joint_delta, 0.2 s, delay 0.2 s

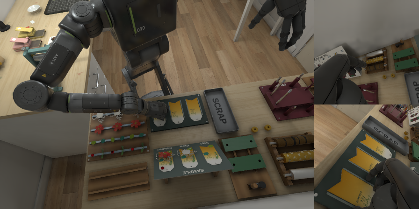R joints 70 57 -104 121 73 -34 -2, 312 -121 26, -12 4 -99, 38 93 -1, 38, tips 15 10 124, 15 83 125, 6 43 74, -10 40 66, -21 39 60. L joints 105 53 -70 114 79 -97 58, 440 213 401, 0 0 -100, -100 0 0, 96, tips 15 12 123, 21 -106 124, 4 -106 125, -13 -107 122, -28 -104 102. Torso joints 374. Base. Camera 664 -251 747, -48 18 -86, 49 87 -9

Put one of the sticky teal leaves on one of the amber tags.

R547514502533531473510499t500500500i500499500m500501500r500500500l500500500 B500500500
